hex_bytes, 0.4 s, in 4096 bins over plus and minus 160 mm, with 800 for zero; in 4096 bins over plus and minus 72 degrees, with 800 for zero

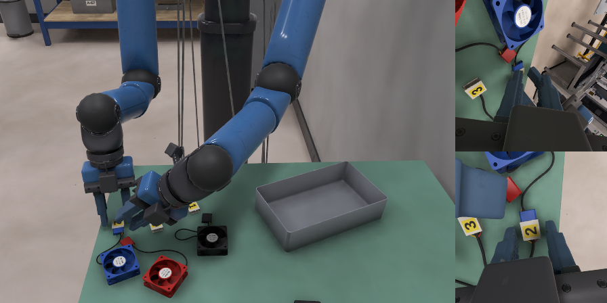R -225 609 594, 5 97 -25, -97 -1 -23, 38. L -184 564 545, -71 68 15, -70 -71 -6, 23. Camera 631, 0 60 80, 100 -1 0

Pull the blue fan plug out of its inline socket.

7F380584B800800800FFF800800800800800800C21
